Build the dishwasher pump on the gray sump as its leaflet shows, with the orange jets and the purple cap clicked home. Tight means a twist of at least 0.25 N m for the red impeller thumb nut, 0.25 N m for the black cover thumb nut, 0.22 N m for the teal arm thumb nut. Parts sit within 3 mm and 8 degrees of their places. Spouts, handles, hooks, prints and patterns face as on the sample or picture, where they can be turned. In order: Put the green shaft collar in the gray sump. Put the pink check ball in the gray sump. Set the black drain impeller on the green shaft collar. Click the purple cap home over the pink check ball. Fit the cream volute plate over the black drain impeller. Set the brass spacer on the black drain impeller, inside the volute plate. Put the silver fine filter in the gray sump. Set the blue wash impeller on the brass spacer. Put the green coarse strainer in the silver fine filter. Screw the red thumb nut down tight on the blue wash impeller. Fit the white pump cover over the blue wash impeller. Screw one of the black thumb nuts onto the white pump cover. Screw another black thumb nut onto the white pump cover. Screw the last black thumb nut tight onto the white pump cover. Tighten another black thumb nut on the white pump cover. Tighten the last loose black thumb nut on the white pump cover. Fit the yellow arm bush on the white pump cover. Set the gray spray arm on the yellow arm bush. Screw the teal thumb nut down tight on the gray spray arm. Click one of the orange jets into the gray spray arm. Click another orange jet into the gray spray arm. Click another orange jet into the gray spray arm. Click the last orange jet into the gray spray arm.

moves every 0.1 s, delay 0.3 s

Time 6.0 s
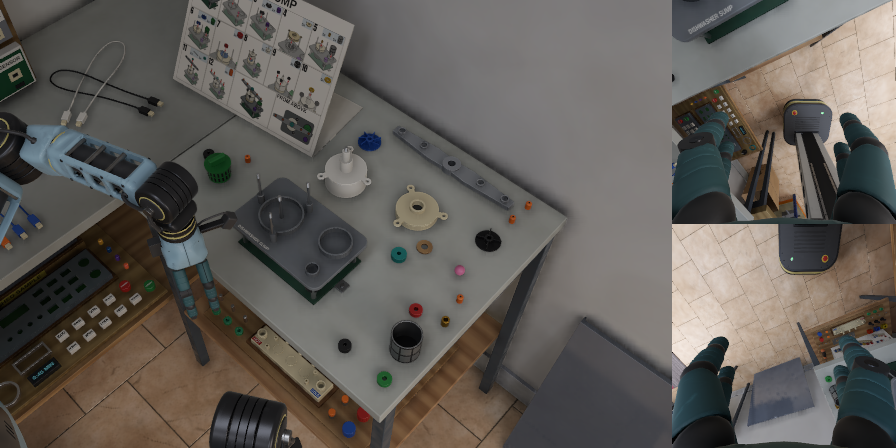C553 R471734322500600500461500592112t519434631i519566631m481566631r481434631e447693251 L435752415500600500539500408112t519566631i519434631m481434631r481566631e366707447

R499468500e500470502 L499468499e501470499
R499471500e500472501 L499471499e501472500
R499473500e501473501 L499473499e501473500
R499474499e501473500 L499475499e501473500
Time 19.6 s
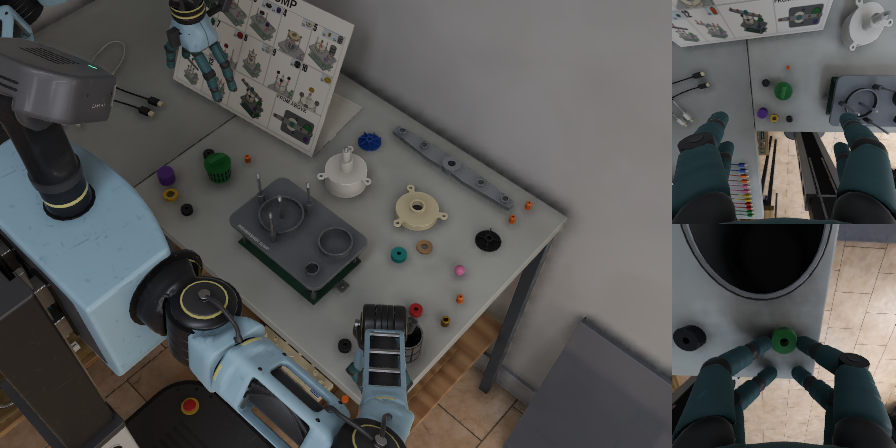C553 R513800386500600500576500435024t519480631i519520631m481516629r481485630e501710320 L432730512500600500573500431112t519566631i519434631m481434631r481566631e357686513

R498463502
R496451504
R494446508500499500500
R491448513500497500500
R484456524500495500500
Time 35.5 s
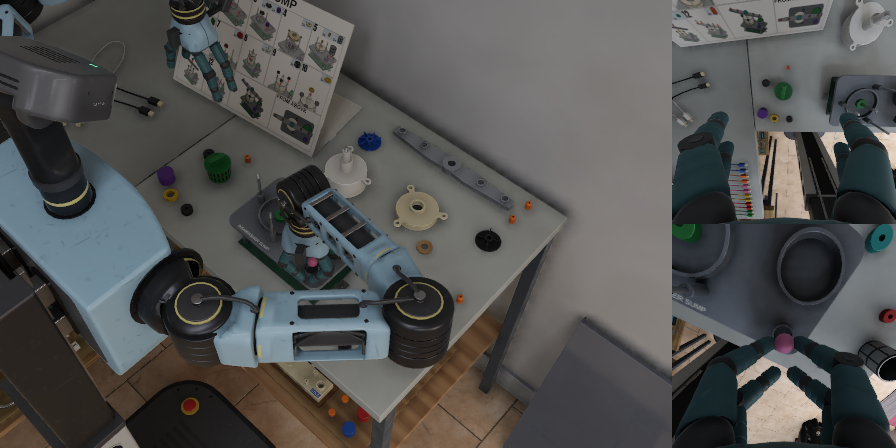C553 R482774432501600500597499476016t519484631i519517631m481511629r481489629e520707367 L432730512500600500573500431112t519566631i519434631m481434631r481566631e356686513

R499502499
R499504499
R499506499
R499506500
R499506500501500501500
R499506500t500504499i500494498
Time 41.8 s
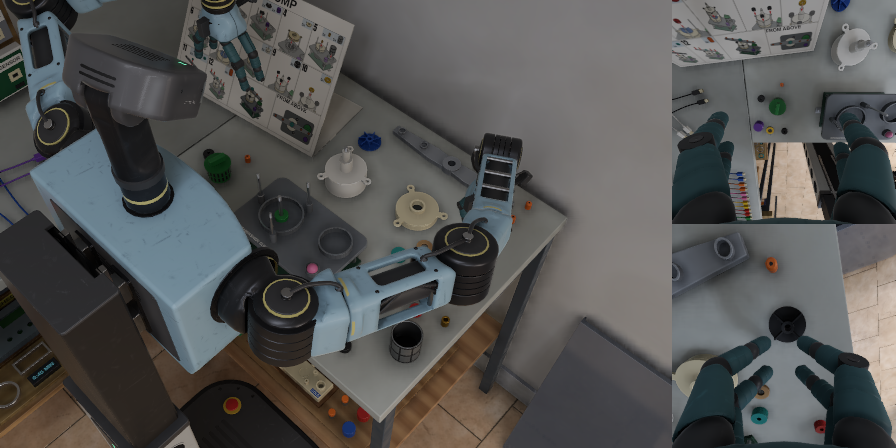C553 R567790465501600500547500411026t519479631i519521631m481521631r481479631e540717395 L445730518500600500572500431112t519566631i519434631m481434631r481566631e371691512

hold
hold
hold
hold
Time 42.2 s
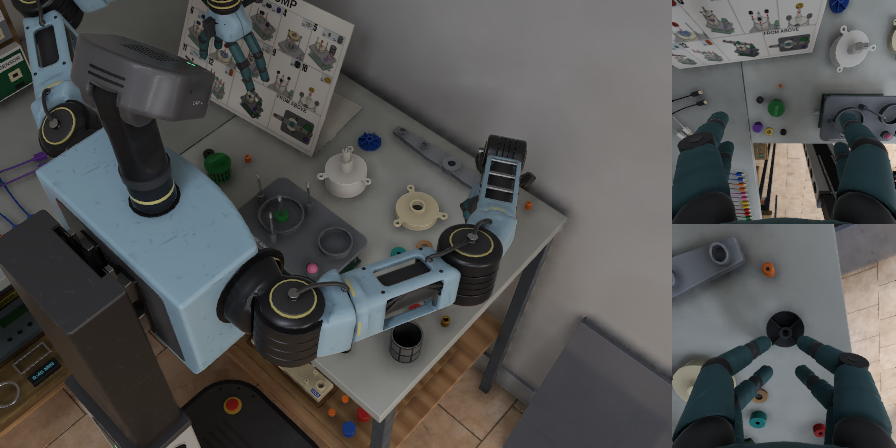C553 R568791465500600500546500411026t519479631i519521631m481521631r481479631e540717395 L446730518500600500572500431112t519566631i519434631m481434631r481566631e371691512

hold
R499500498
R500506497
R501513497
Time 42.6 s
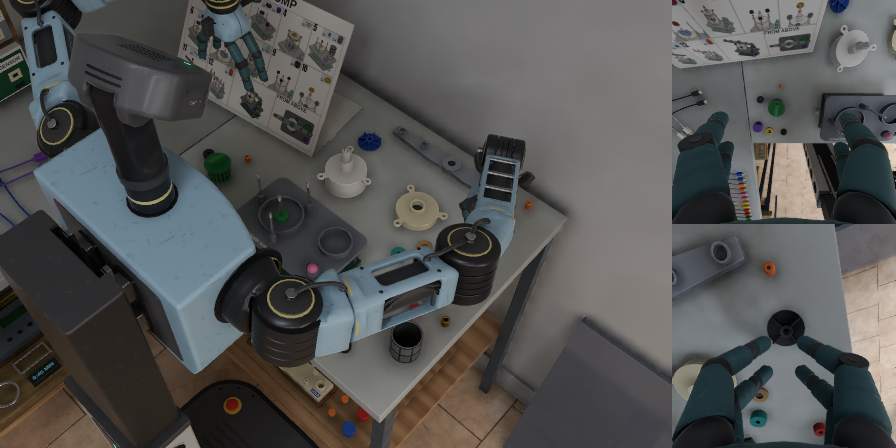C553 R568791465500600500546500411026t519479631i519521631m481521631r481479631e540717395 L446730518500600500572500431112t519566631i519434631m481434631r481566631e372691512

R502518497
R501519497
R501517498
R500515498
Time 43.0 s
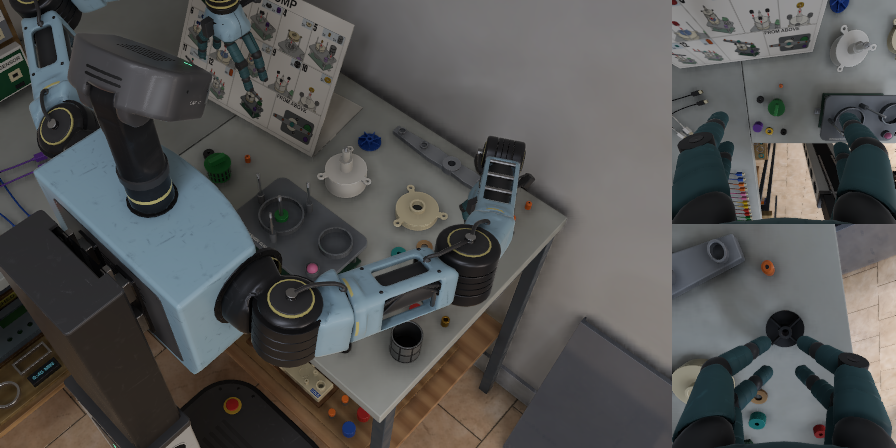C553 R568793464500600500546500411026t519479631i519521631m481521631r481479631e540718396 L446730518500600500572500431112t519566631i519434631m481434631r481566631e372691512

hold
R499505499
hold
Rt500505500i500494500m500495500r500505500
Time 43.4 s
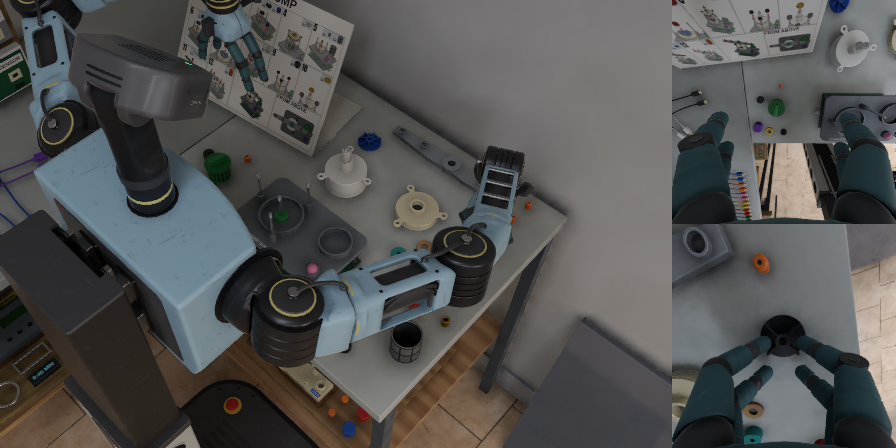C553 R569799464500600500546500411026t519479631i519521631m481521631r481479631e539721397 L446730518500600500572500431112t519566631i519434631m481434631r481566631e372691512

R499500498
Rt500505500m500495500r500505500
Rt500505500i500494500m500495500r500505500
Rt500503499i500495499m500496499r500504499
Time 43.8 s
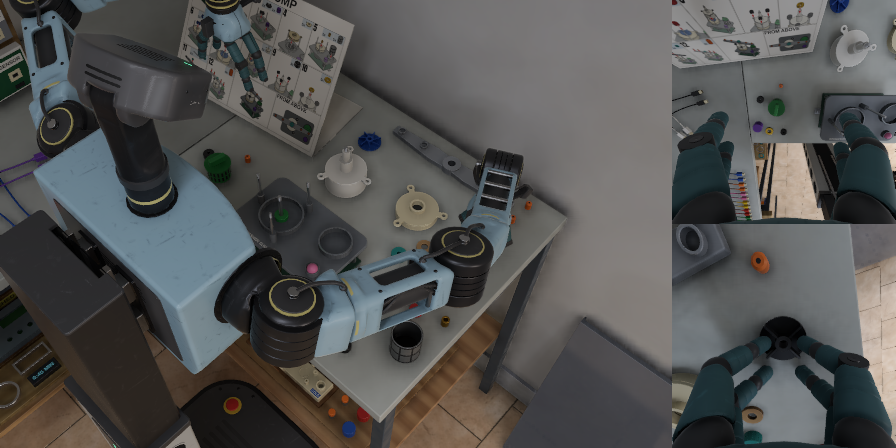C553 R569800464501600500546500411022t519481631i519520631m481519631r481481631e539721397 L446730518500600500572500431112t519566631i519434631m481434631r481566631e372691512

Rt500505498i500491497m500492497r500508497
Rt500508496i500488494m500489495r500511495
hold
Rt500509497i500487495m500493497r500507497
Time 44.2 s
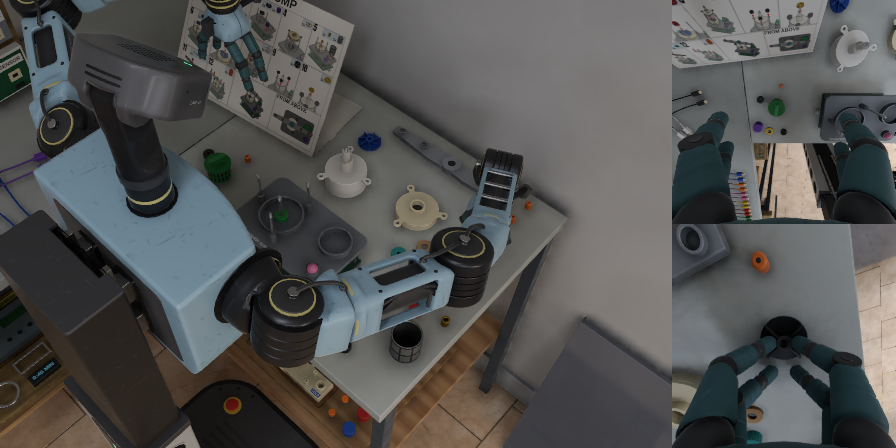C553 R569800464501600500546500411014t519485631i519515631m481513631r481487631e539721397 L446730518500600500572500431112t519566631i519434631m481434631r481566631e372691512

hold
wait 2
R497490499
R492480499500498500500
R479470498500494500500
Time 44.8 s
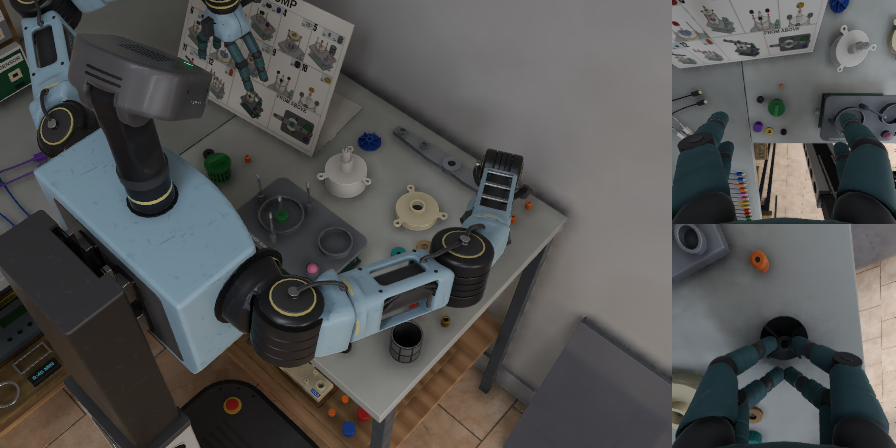C553 R569800464500600500546500411012t519486631i519514631m481506628r481494628e539721397 L446730518500600500572500431112t519566631i519434631m481434631r481566631e372691512

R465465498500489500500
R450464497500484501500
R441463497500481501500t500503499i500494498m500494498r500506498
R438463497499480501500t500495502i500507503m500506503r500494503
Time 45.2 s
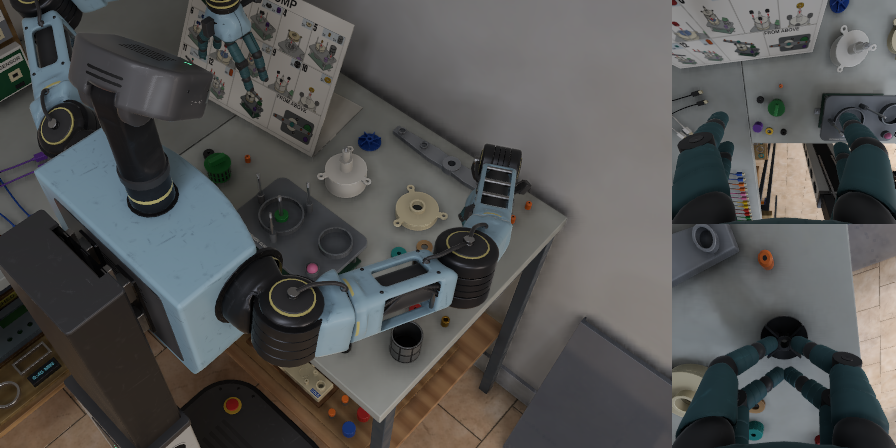C553 R565794464501600500549500413003t519490629i519509629m481506628r481494628e541717393 L446730518500600500572500431112t519566631i519434631m481434631r481566631e372691512

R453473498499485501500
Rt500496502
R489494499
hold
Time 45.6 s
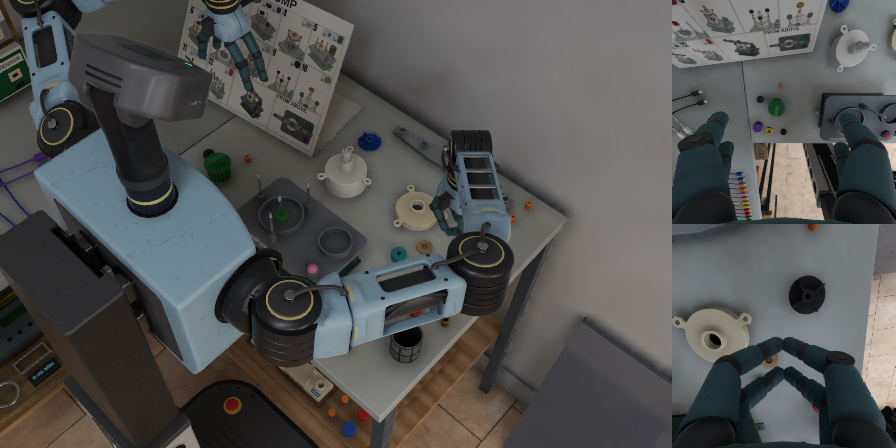C553 R550784464501600501563500423000t519492629i519506628m481507628r481493628e543712389 L446730518500600500572500431112t519566631i519434631m481434631r481566631e372691512

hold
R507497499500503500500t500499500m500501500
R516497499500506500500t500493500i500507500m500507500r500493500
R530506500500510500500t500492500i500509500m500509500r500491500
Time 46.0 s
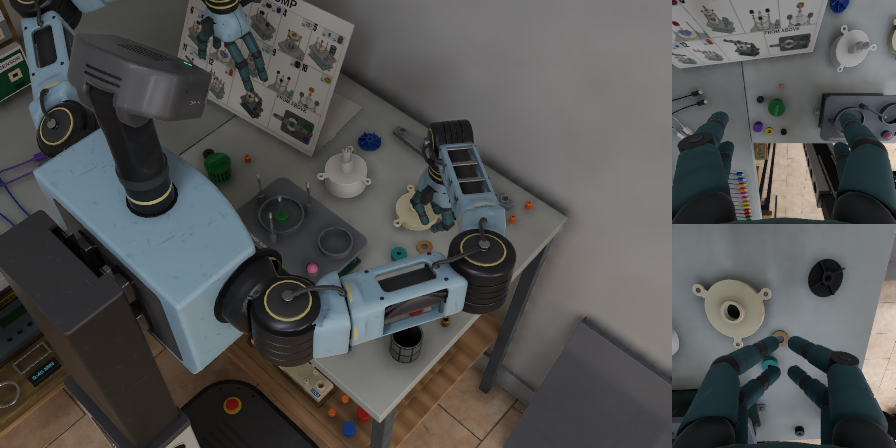C553 R543780464500600500569500428008t519488631i519512631m481512631r481488631e544711388 L446730518500600500572500431112t519566631i519434631m481434631r481566631e372691512

R541517500501513500500
R547526500501515499500t500497500
R547528499501516499500
R539524499500513499500
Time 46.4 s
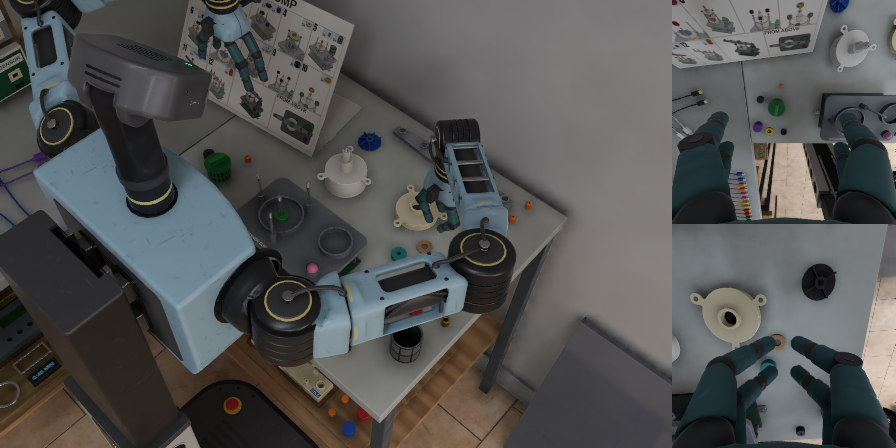C553 R549780464500600499564500423021t519481631i519518631m481518631r481482631e543712389 L446730518500600500572500431112t519566631i519434631m481434631r481566631e372691512

R529518499500510499500
R516511499
R508505499
hold
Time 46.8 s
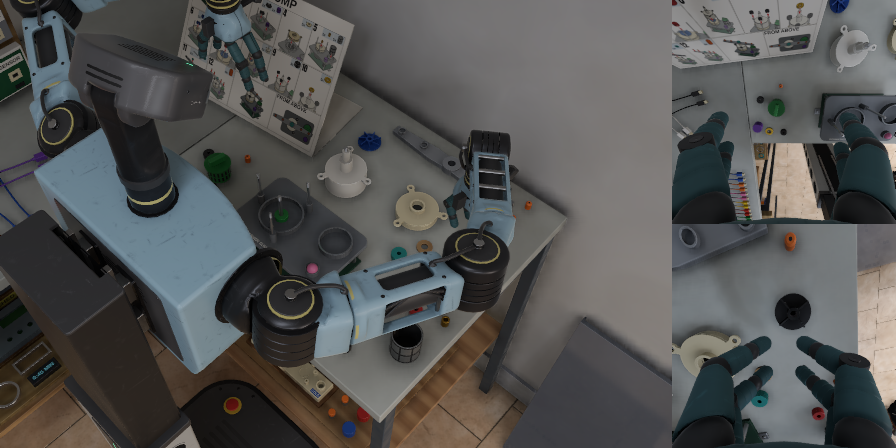C553 R563789464499600500551500414025t519479631i519521631m481521631r481479631e541716393 L446730518500600500572500431112t519566631i519434631m481434631r481566631e372691512

hold
hold
R500506499501501500500
R500513499
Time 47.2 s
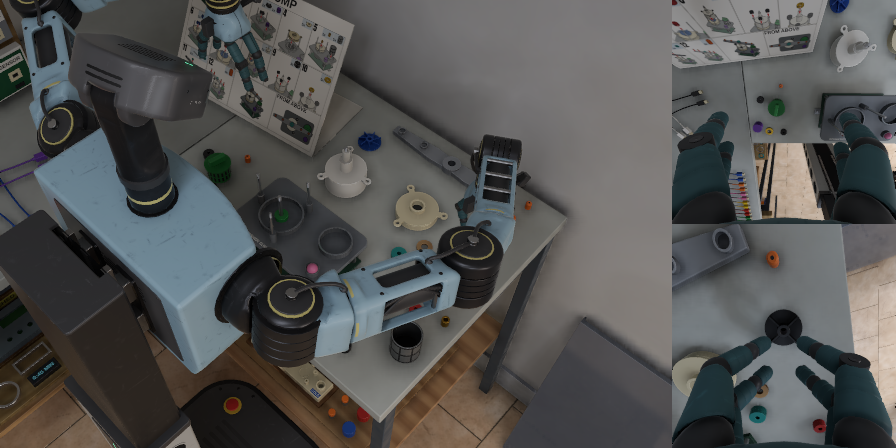C553 R566791464500600500548500412025t519479631i519521631m481521631r481479631e541717394 L446730518500600500572500431112t519566631i519434631m481434631r481566631e372691512

R500519499
R500520499500501500500
R499518499
R499515499
R499509499
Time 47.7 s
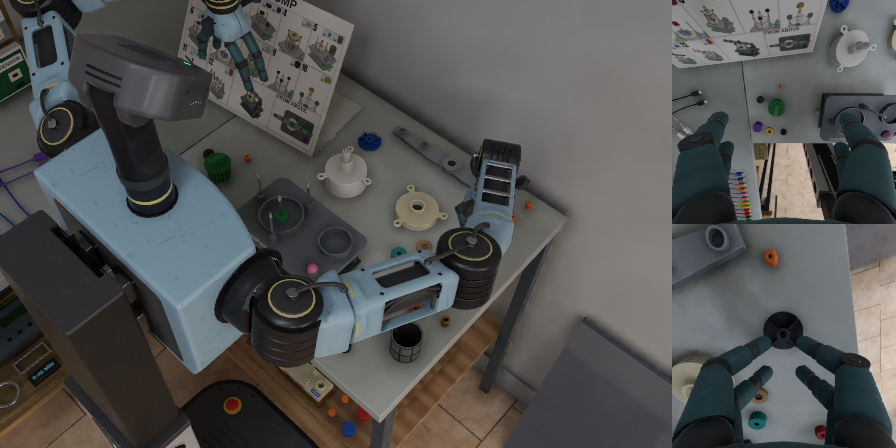C553 R566795464500600500547500412025t519479631i519521631m481521631r481479631e540719395 L446730518500600500572500431112t519566631i519434631m481434631r481566631e372691512

R500505498
hold
Rt500505500i500496500m500496500r500504500
hold
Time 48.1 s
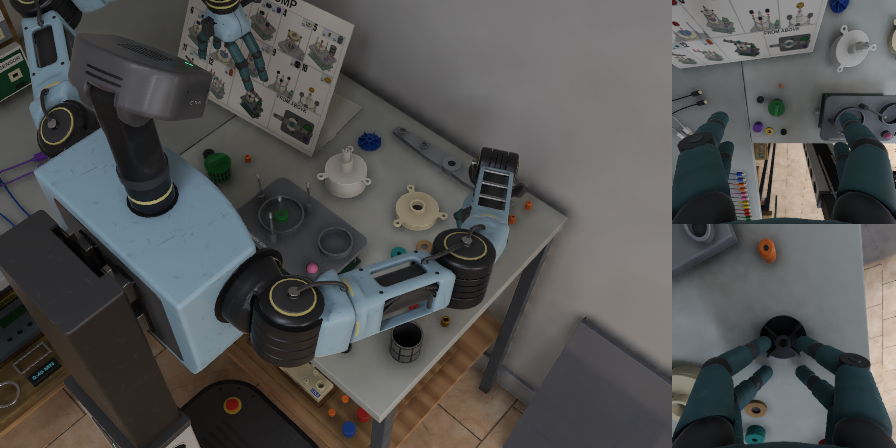C553 R566800464500600500547500412025t519479631i519521631m481521631r481479631e539721396 L446730518500600500572500431112t519566631i519434631m481434631r481566631e372691512

hold
Rt500505500i500496500m500496500r500504500
Rm500496500r500504500
Rt500499500i500496500
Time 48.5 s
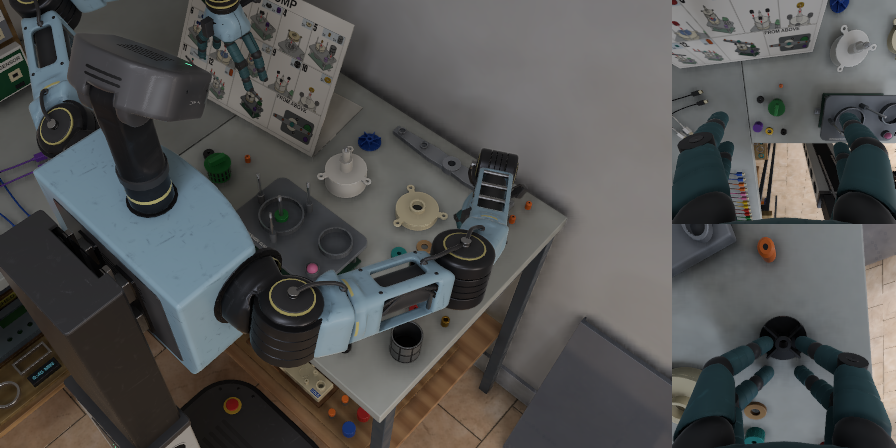C553 R566800464500600501547500412019t519483631i519518631m481518631r481482631e539721396 L446730518500600500572500431112t519566631i519434631m481434631r481566631e372691512

Rt500501500i500498500r500501500
Rt500505498i500493498m500495498r500505498
Rt500509497i500490496m500490496r500510496
Ri500488496r500510496
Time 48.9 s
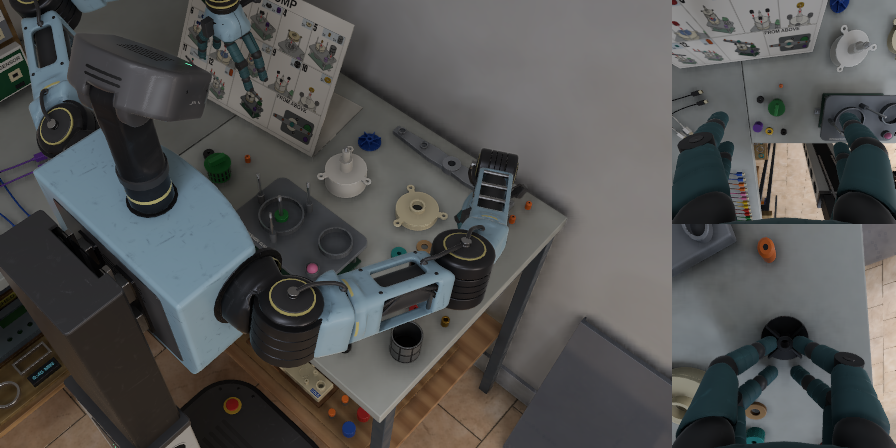C553 R566800464500600500547500412014t519485631i519516631m481514631r481486631e539721396 L446730518500600500572500431112t519566631i519434631m481434631r481566631e372691512

Rt500509497i500488495m500492497r500508497
Rm500496498
hold
R499500499
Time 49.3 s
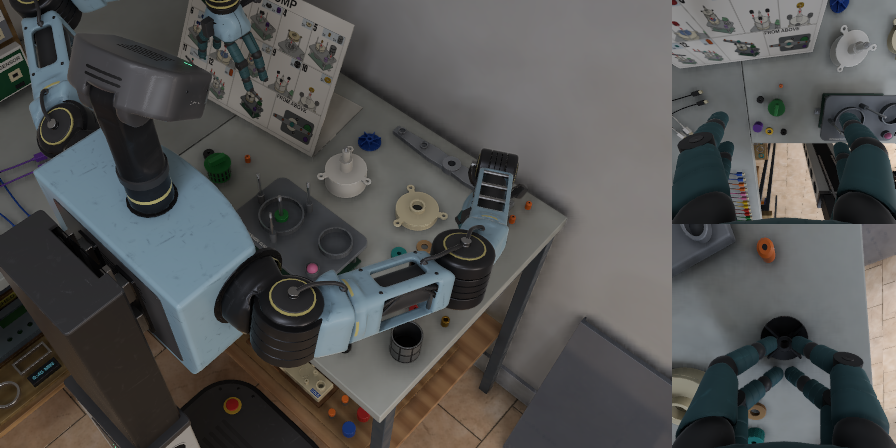C553 R566800464500600500547500412012t519486631i519515631m481507628r481493628e539721396 L446730518500600500572500431112t519566631i519434631m481434631r481566631e372691512

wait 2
R497490499500499500500
R492481498500498500500
R481471498500494500500
R467466498500489500500
R453464497500485500500
